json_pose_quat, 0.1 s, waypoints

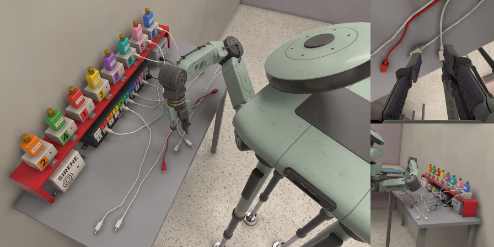R 431 166 78, -15 2 -99, -17 -98 0, 33. Base. Camera -11 538 894, 45 -40 -80, -67 -74 0
{"arm": {"position": [0.431, 0.166, 0.078], "rotation": [0.006, -0.993, 0.087, 0.076], "gripper": 0.033}, "base": [0.000, 0.000, 0.000]}

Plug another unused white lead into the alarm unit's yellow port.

{"arm": {"position": [0.416, 0.152, 0.067], "rotation": [0.002, -0.996, 0.036, 0.077], "gripper": 0.051}, "base": [0.000, 0.001, 0.000]}
